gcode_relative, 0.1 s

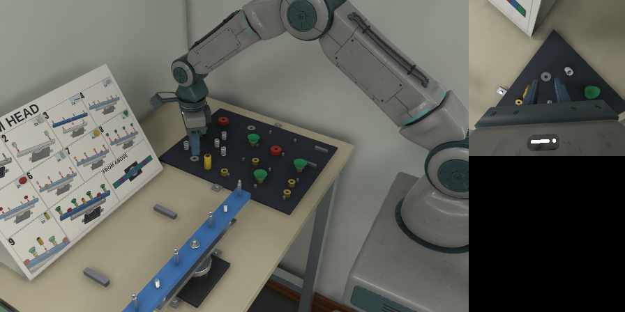R 666 -17 42, 0 -1 -100, 70 -71 0, 32. Base. Camera 97 761 738, 40 -69 -60, -86 -51 2

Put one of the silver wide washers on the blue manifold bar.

G91 G1 X0.0 Y0.1 Z-7.0
